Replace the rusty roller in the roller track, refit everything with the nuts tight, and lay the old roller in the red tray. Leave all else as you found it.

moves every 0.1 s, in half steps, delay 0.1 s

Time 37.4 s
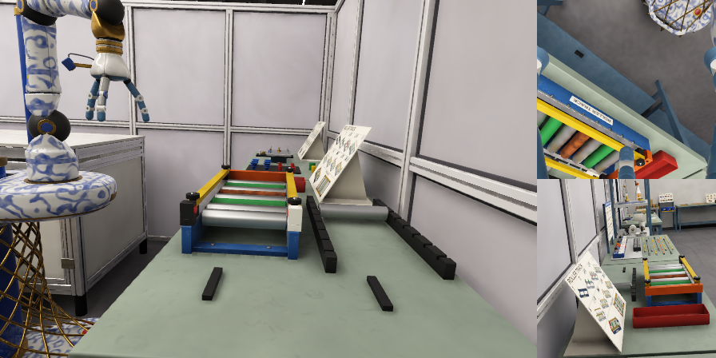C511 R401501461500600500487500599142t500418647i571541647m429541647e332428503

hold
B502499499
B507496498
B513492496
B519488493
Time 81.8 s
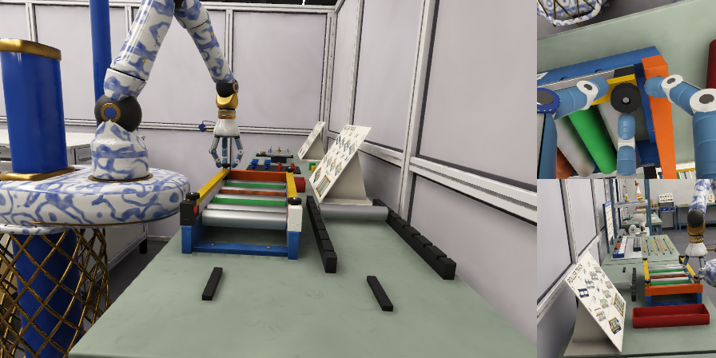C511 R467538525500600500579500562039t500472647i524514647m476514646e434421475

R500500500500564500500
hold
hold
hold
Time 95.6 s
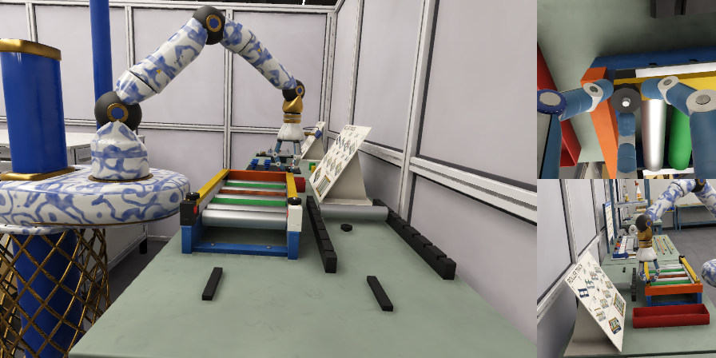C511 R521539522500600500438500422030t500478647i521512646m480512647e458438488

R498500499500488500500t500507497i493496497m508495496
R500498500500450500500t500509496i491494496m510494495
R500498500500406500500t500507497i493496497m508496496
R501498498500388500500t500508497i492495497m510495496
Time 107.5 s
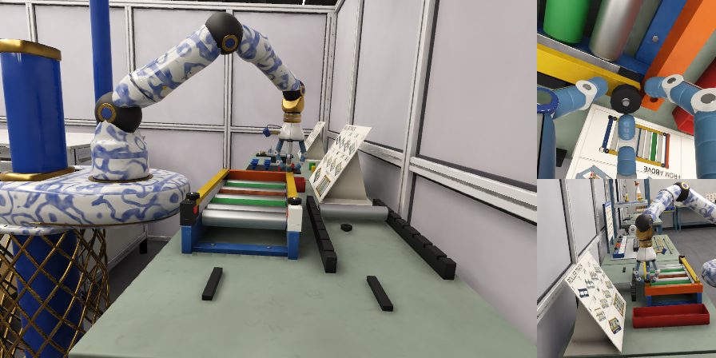C511 R521539522500600500526500597040t500472646i524514646m476514646e471449465

R500500500500618500500
R500498500500618500500
R501498498502618501500e485484522
R501500498502616501500
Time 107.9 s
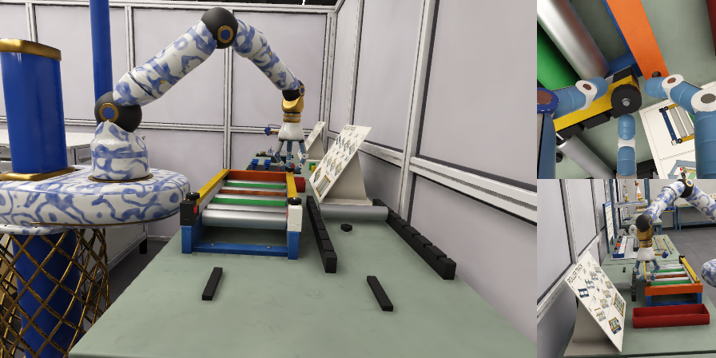C511 R521539522500600500592500540040t500472646i524514646m476514646e467444470

R500500500499616502500
R499498502499616502500
R498498499500616500500e487490521
R499498497500616500500
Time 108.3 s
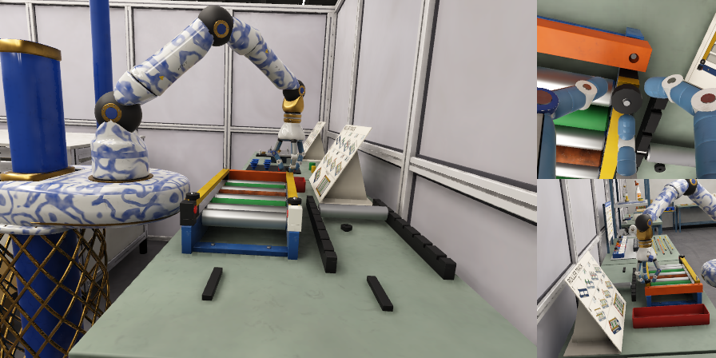C511 R521539522500600500588500453040t500472646i524514646m476514646e464441476

R500500500500616500500
R499500502500616500500
R500500500500616500500
R500500500500616500500
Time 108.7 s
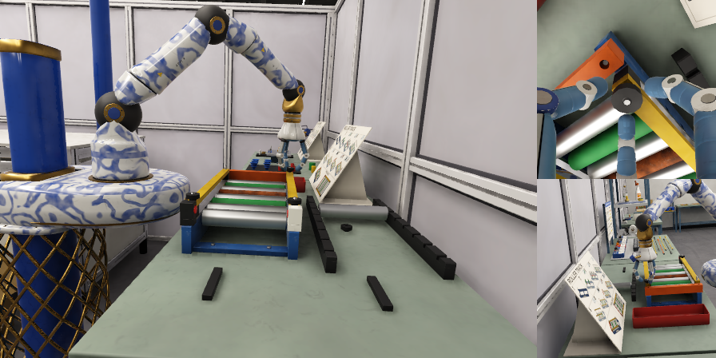C511 R521539522500600500519500402040t500472646i524514646m476514646e461439482

R500498500500616500500
R500498500500608500500e490496520
R500500500500566500500
hold
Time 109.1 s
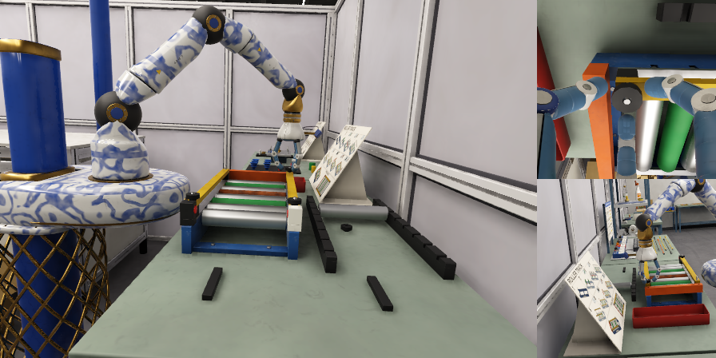C511 R521539522500600500442500419040t500472646i524514646m476514646e458438487

hold
hold
R498498499t500505500i497498500m503498500
hold
R500498500500498500500
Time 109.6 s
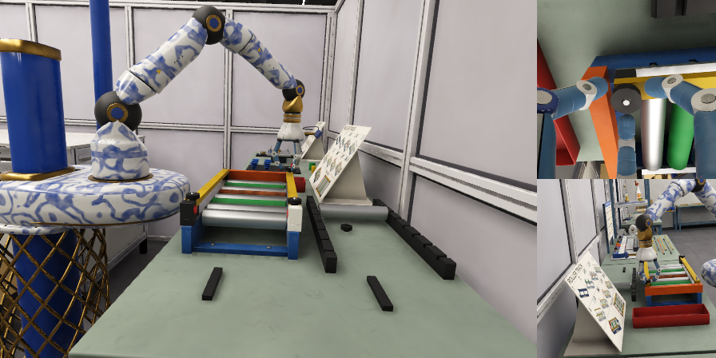C511 R521539522500600500438500421039t500472646i524514646m477514646e458438488

R500498500500496500500t500504500i497498500m503498500
Ri497498500m503498500
R500500500500490500500
R500500500500450500500t500503499i497498499m503498499
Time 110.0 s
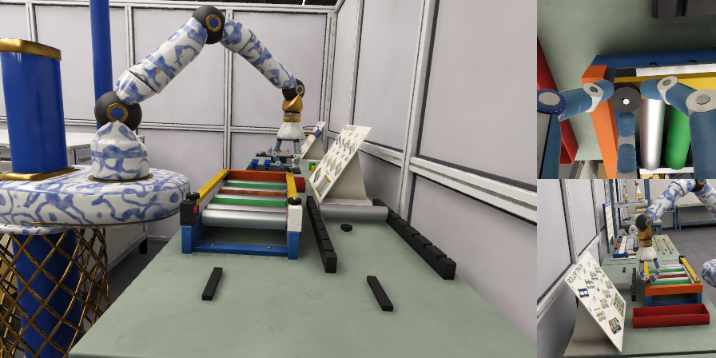C511 R521539522500600500440500420029t500478647i520511646m480511646e458438487

R498500499500406500500t500508497i491495496m509495496
R498500499500386500500t500509496i490494495m510494495
R500498500500382500500t500510495i489493494m511495494
R500498500500382500500t500510495i487492493m513495494e517508468
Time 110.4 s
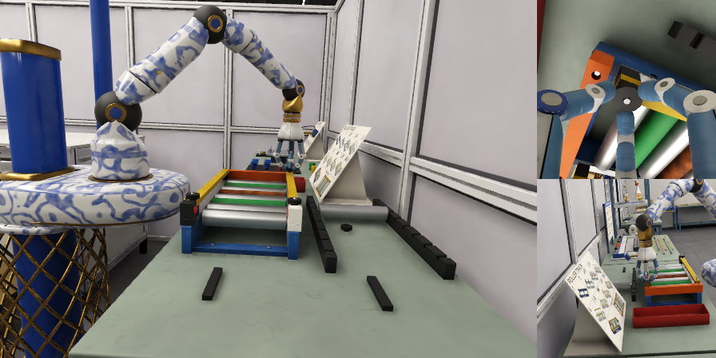C511 R521539522500600500495500400024t500480646i518511645m483509645e460439484

R500498500501384498500t500511495i485490492m515494493
R501498498501384498500t500512494i484488490m517493491
R500498500500382500500
R500498500500382500500i484489491
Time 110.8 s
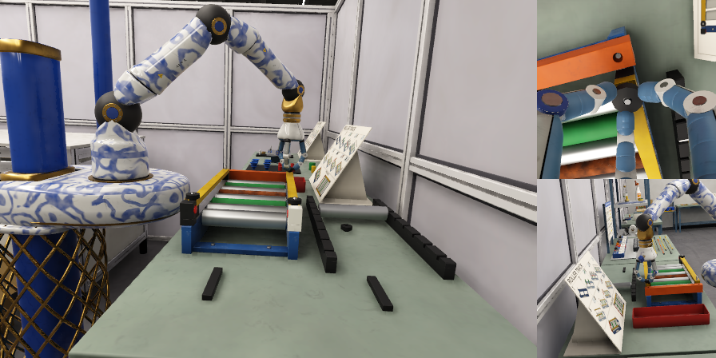C511 R521539522500600500575500434023t500481645i517511645m483509645e463440478

R500498500500384500500
R500498500500386500500e519516469
R500498500500384500500
R499498502500384500500
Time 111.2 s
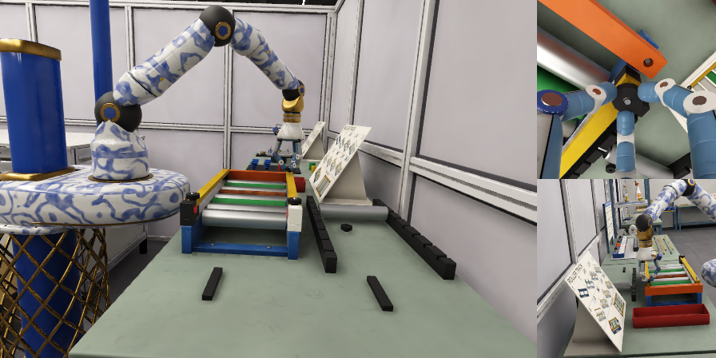C511 R521539522500600500599500517023t500481645i517511645m483509645e466443472

R499498502500384500500
R499498502500382500500i485488490m517494491
R497498501500384500500e518522473
R497498501500384500500
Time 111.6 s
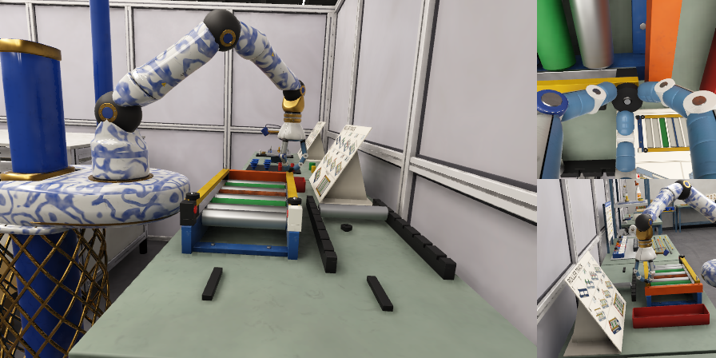C511 R521539522500600500548500587023t500481645i517511645m483508645e470447467

R498498499500384500500
R498498499501384498500
R498498499501384498500e516526476
R498498499500382500500i485488491m518495491
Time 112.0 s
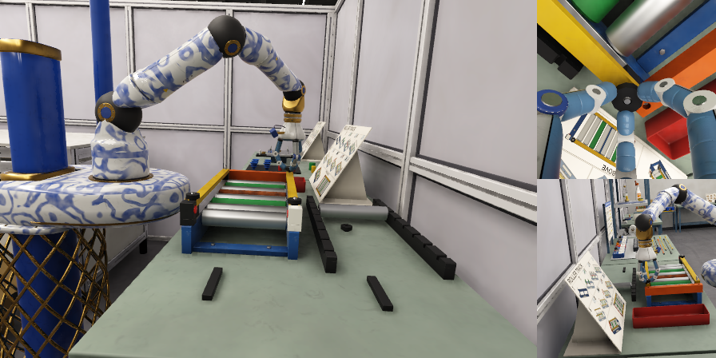C511 R521539522500600500463500593022t500481645i517510645m483509645e473451461

R498498499498384499500
R496498499499382497500e514526482
R497498497500382500500
R499498497500384500500
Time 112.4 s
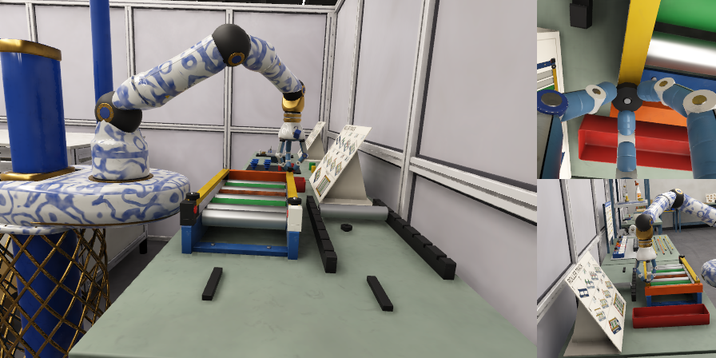C511 R521539523500600500404500529023t500481645i518510645m484509645e476458457

R499498497501392498500
R499498497500432500500e507518488
R500498496498476499500
hold
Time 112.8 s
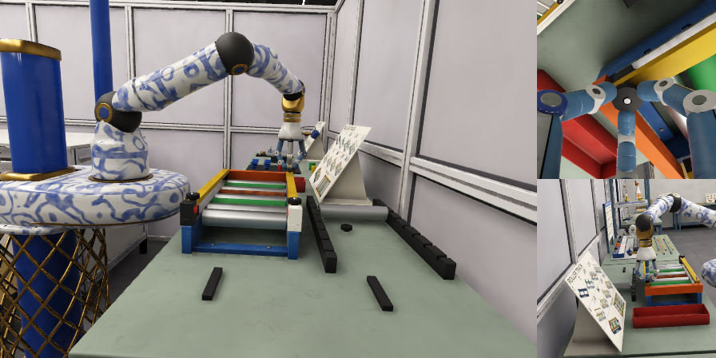C511 R521539523500600500409500458023t500481645i518510645m484509645e479463454

hold
Rt500506497i492494496m509497496
R500498496500504500500t500501500i499500500m501500500
Rt500499500i501500500m499501500
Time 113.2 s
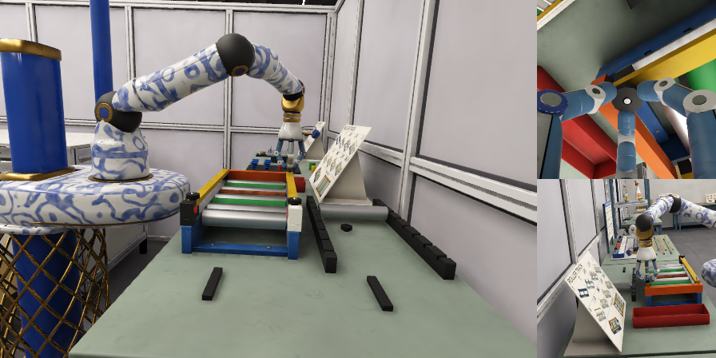C511 R521539523500600500410500456023t500480645i518510645m483509645e479463454

R501500498500512500500t500499500i502501500m499501500
R501500498499554502500t500498500i502501500m499501500
R499500497499596502500t500498500i503501500m499501500
R498500499502614501500t500497499i502501500m498501499e488476513
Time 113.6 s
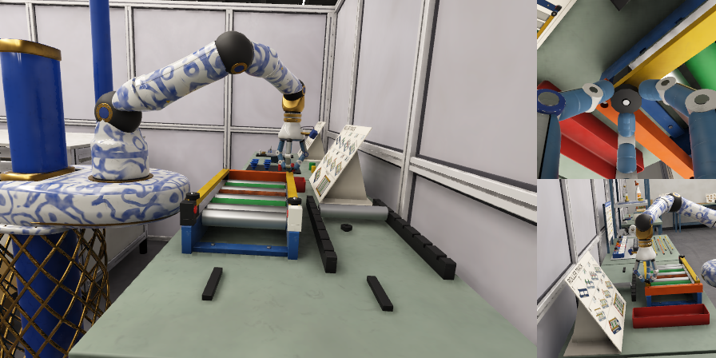C511 R521539522500600500402500483028t500478646i520511645m481511646e478461455

R500500500502618501500m498501499
R500500500499618502500t500499500
R499498502499616502500e488476519
R499498502502618501500t500498501i502501501m498501501
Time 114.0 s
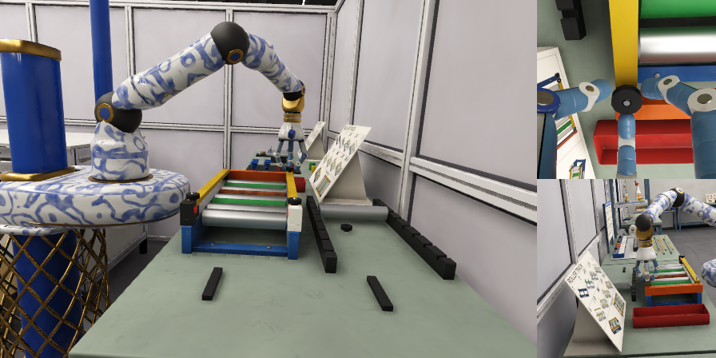C511 R521539522500600500425500566033t500475645i521511645m479512645e475455459

R500500500502616501500i502502501
R500498500499616502500t500497501i502502501m498501502
R500498500499616502500m498501501e487480523
R500500500500616500500
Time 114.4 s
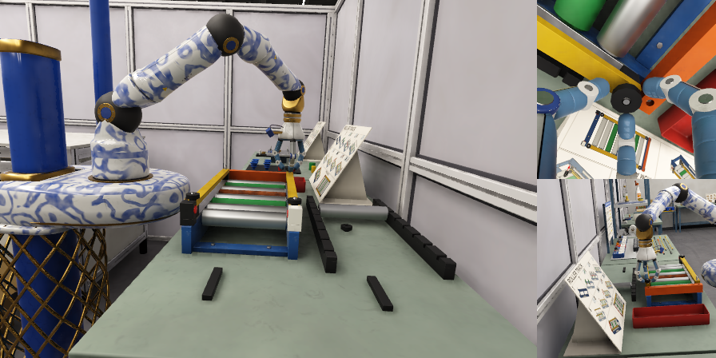C511 R521539522500600500505500600037t500473646i523513646m477513646e472450463

R498500499502616501500i501501500
R498498499501618503500
R500498500499616502500e487486523
R500500500500616500500
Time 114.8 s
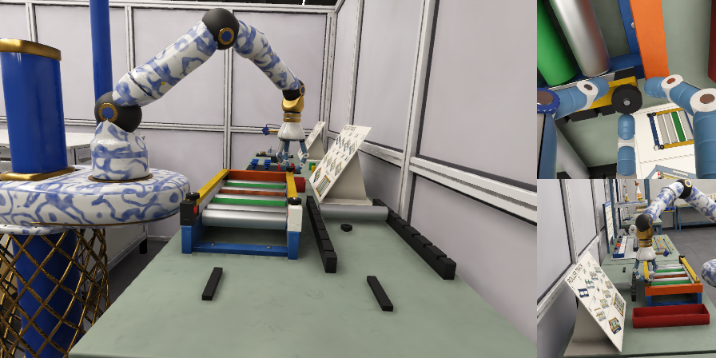C511 R521539522500600500580500559039t500473647i524514646m476514646e468445469

R500500500500618500500
R498498499500616500500
R500498500500614500500
R500500500502616501500e489492522
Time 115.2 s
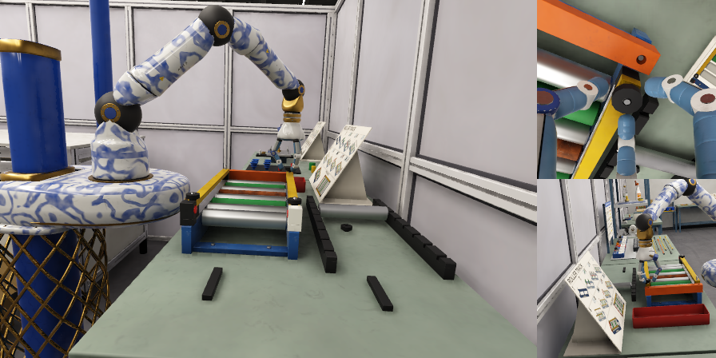C511 R521539522500600500597500474039t500473647i524514646m476514646e465442474

R500500500502616501500
R500500500499616502500
R500498500499616502500
R500500500500616500500
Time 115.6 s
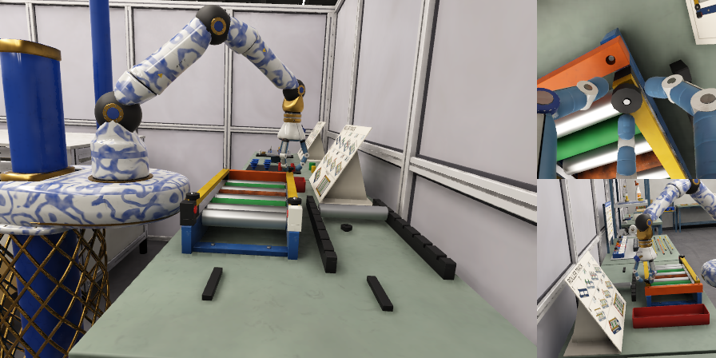C511 R521539522500600500541500409039t500473647i524514646m476514646e462440480

R498500499500616500500
R498500499500616500500e489496522
R500498500500608500500
R500498500500568500500
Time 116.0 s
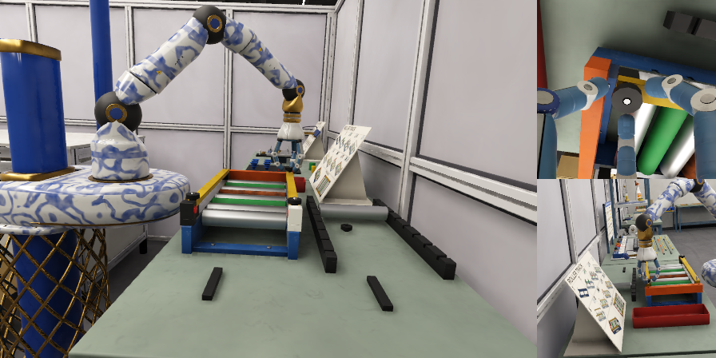C511 R521539522500600500455500411039t500473647i524514646m476514646e459439486

hold
hold
hold
R500500500t500505500i496498500m504498500
hold
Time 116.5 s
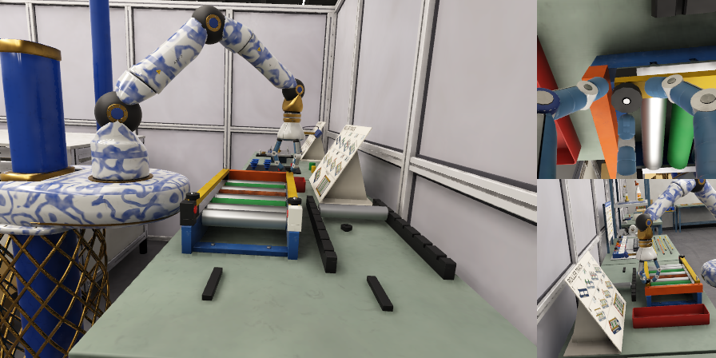C511 R521539522500600500438500421039t500473647i524514646m476514646e458438487

R501500498500498500500t500505500m504498500
R501500498500496500500t500504500i496498500m504498500
Rt500503499i497498499m503498499
R500498500500490500500t500508497i491494496m509494496
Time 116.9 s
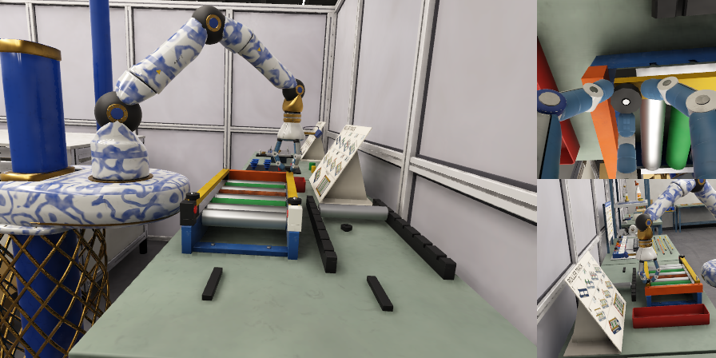C511 R521539522500600500440500420030t500478647i520512646m480512646e458438487

R500498500500448500500t500513494i485491492m515491492
R498498499498406499500t500510495i488493494m512493494
R498498499498388499500t500510495i488493494m513494494
R498498499500384500500t500512495i487492493m514493493
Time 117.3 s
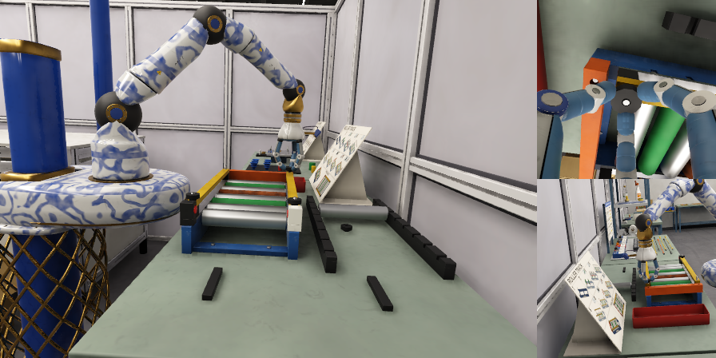C511 R521539522500600500473500404023t500480646i517510645m483509645e459439485

R498498499500382500500t500514494i484491492m516491491e516506466
R498498499500382500500i483490491m517490491
R499498497500382500500
R499498497500382500500i484491491
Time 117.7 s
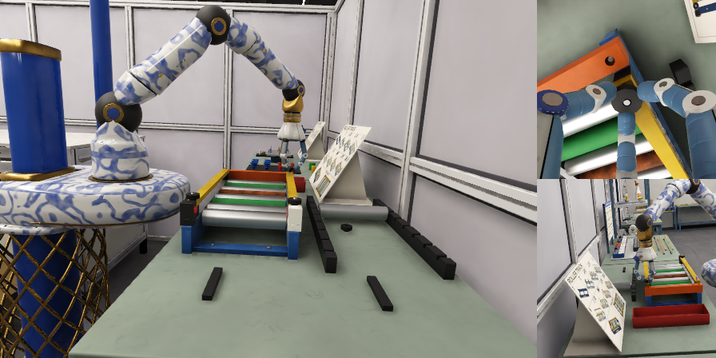C511 R521539522500600499558499419023t500481646i517510645m483510645e462440479

R498498499500386500500t500513494m516491491
R500498500500386500500t500512494i485492492m515491492
R501498498500382500500t500511495i486492492m515492492e518514466
R501498498500384500500i486492493m514492492
